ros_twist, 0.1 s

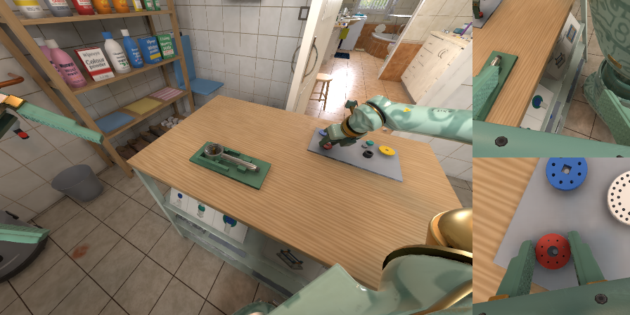R 464 -567 33, 44 -18 -88, -35 -94 2, 37. L 385 99 280, -30 -75 -60, -70 59 -40, 110. Base. Camera 194 -36 432, 63 -31 -71, -44 -90 0

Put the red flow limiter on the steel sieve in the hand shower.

right_twist: {linear: {x: 0.006, y: 0.008, z: 0.103}, angular: {x: 0.00, y: 0.00, z: 0.00}}
right_gripper: {position: 0.031}
left_twist: {linear: {x: 0.000, y: 0.000, z: 0.000}, angular: {x: 0.00, y: 0.00, z: 0.00}}
left_gripper: {position: 0.110}
cmd_vel: {linear: {x: 0.000, y: 0.000}, angular: {z: 0.00}}
